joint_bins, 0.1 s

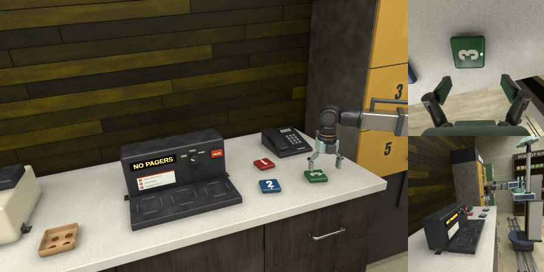R joints -47 91 85 85 0 -91 62, 484 458 67, 0 0 -100, -26 -97 0, 96. Torso joints 672. Base. Camera -318 1141 660, 89 -22 -39, -28 -96 -9

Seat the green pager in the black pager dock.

129 126 129 129 128 130 127 255 128 128 128 128
